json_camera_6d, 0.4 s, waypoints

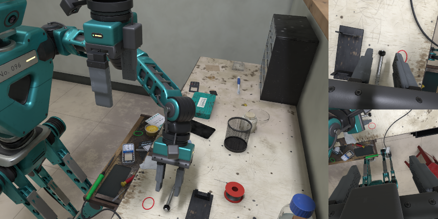R -86 -44 484, -2 83 55, -31 52 -80, 94. L 11 201 677, -13 97 21, -95 -18 25, 38. Camera 627, 2 -83 -55
{"right": {"position": [-0.086, -0.044, 0.484], "rotation": [0.952, 0.183, -0.247, -0.307, 0.520, -0.797], "gripper": 0.094}, "left": {"position": [0.011, 0.201, 0.677], "rotation": [-0.275, 0.168, -0.947, -0.953, -0.178, 0.246], "gripper": 0.038}}

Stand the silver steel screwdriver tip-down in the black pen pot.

{"right": {"position": [-0.086, -0.044, 0.484], "rotation": [0.952, 0.183, -0.247, -0.307, 0.520, -0.797], "gripper": 0.094}, "left": {"position": [0.007, 0.263, 0.708], "rotation": [-0.274, 0.166, -0.947, -0.952, -0.187, 0.242], "gripper": 0.038}}
